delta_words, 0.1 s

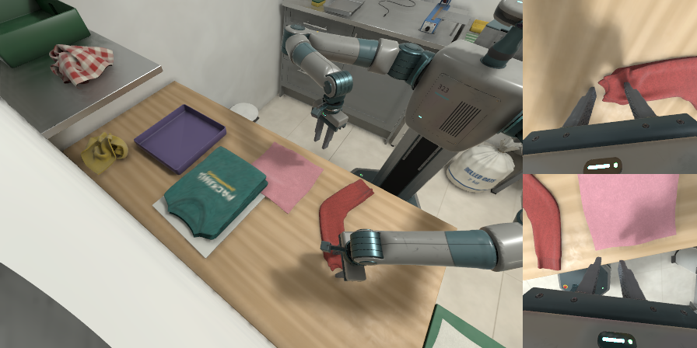R 230 696 635, 0 100 -1, -54 0 84, 38. L 249 823 198, 1 100 9, 3 -9 100, 62. Base. Camera 839, -1 82 57, 100 1 0

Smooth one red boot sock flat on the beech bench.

R right 0 tipaway 0 L down 3 tipaway 0 open 1 B500500500
